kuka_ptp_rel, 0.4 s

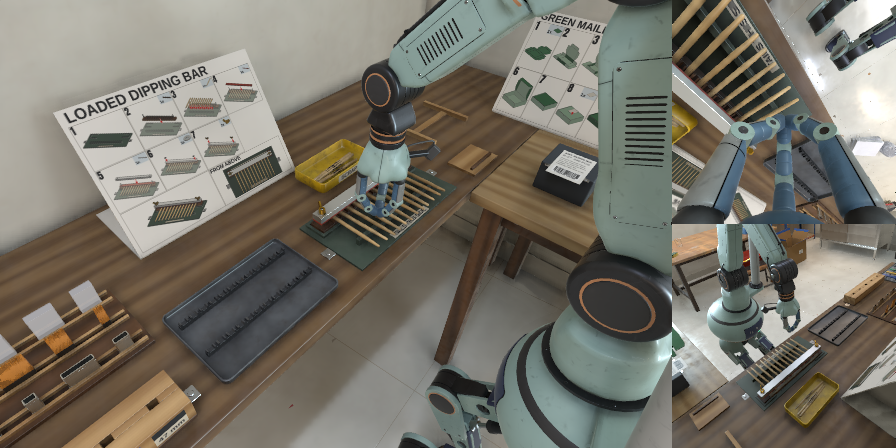R joints 11 3 122 3 43 -120, 352 -68 100, 1 -1 -100, -30 95 -1, 0, tips 0 -5 147, 5 4 147, -6 3 146. Torso joints 162. Base. Camera 85 504 634, 39 -62 -68, -84 -55 2

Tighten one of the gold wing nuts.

PTP_REL {A1 -4.40, A2 10.92, A3 -18.12, A4 -1.85, A5 7.14, A6 3.59}
GRIP(16.4)
SET_thumb({thumb_x 0.0, thumb_y -22.7, thumb_z 8.3})
SET_index({index_x 24.5, index_y 14.1, index_z 12.0})
SET_middle({middle_x -23.5, middle_y 13.5, middle_z 10.9})
